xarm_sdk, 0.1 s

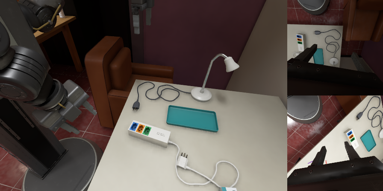R 444 13 225, 6 31 -95, 26 91 32, 58. L 428 467 346, 0 0 -100, 0 100 0, 110. Camera 718 -163 569, -31 67 -67, 91 41 -2
right.set_servo_cartesian([443.8, 13.2, 224.6, 161.4, -1.3, 164.7])
right.set_gripper_position(452)
left.set_servo_cartesian([427.8, 466.9, 346.1, -180.0, 0.0, 179.9])
left.set_gripper_position(850)

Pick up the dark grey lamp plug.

right.set_servo_cartesian([438.1, 26.0, 212.5, 150.9, -6.2, 156.9])
left.set_servo_cartesian([427.6, 467.4, 345.8, -180.0, 0.0, 180.0])
